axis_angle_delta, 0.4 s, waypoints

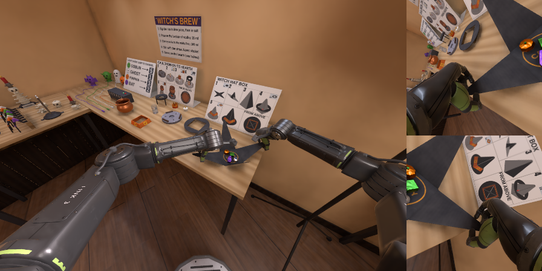R 609 -345 54, 3 -22 -98, 99 16 0, 18, tips 16 21 107, 18 64 108, 6 44 66, -10 42 58, -22 41 53. L 549 -9 54, -5 22 -97, -98 -17 1, 17, tips 16 -22 107, 18 -64 108, 6 -44 65, -10 -42 58, -21 -41 52. Base. Head -3 41. Camera 108 -7 578, 75 -4 -66, -5 -100 0

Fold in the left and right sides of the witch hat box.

right position: 0.0 0.1 -0.4; rotation: 0.98 0.16 0.05 0.6; gripper: 0.3; thumb: 0.1 0.2 -0.1; index: 0.1 -0.5 -0.2; middle: 0.0 0.0 -0.1; ring: 0.0 0.0 -0.1; little: 0.1 0.1 -0.1
left position: 0.0 0.0 -0.3; rotation: -0.92 -0.40 -0.03 1.1; gripper: 0.2; thumb: 0.1 -0.3 -0.2; index: 0.1 0.5 -0.3; middle: 0.0 0.0 0.0; ring: 0.0 0.0 0.0; little: 0.0 0.1 0.0
base: 0.0 0.0 0.0
